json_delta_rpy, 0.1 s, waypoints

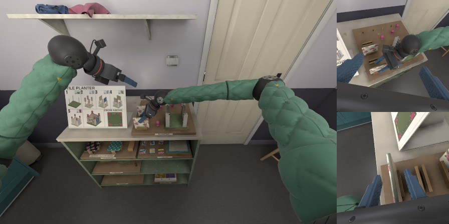R 762 44 117, 11 67 -74, 99 -17 0, 44. L 677 77 411, 53 -53 -66, -69 -72 2, 110. Base. Camera 150 -16 623, 78 -15 -61, -19 -98 0

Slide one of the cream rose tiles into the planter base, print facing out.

{"right": {"position": {"x": 0.2, "y": 3.2, "z": -6.3}, "rotation": {"roll": -0.2, "pitch": 0.0, "yaw": 0.4}}, "left": {"position": {"x": -0.7, "y": -0.2, "z": 0.4}, "rotation": {"roll": 0.0, "pitch": -0.1, "yaw": 0.0}}}
